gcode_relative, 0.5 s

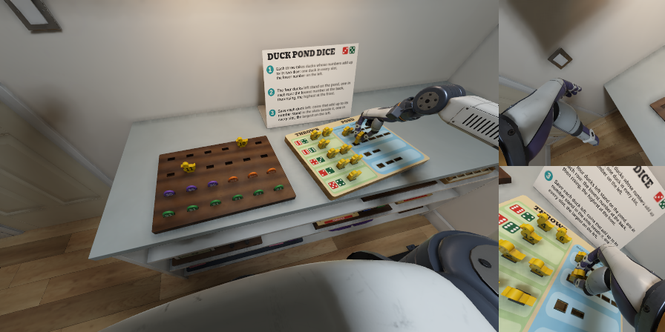R 485 -549 869, 0 0 -100, 99 11 0, 8, tips 15 34 125, 25 55 126, 6 58 125, -10 42 56, -22 42 51. L 607 380 1218, 0 0 -100, -100 0 0, 96, tips 15 12 123, 21 -106 124, 4 -106 125, -13 -107 122, -28 -104 102. Base. Head -15 51. Camera 123 -19 1285, 61 -16 -78, -25 -97 0

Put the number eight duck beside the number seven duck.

T1 G91 G1 X0.9 Y0.1 Z-6.8 A0.0 B0.0 C-4.8 S0.0
T1 M100 (thumb) 1.4 -0.1 -0.1
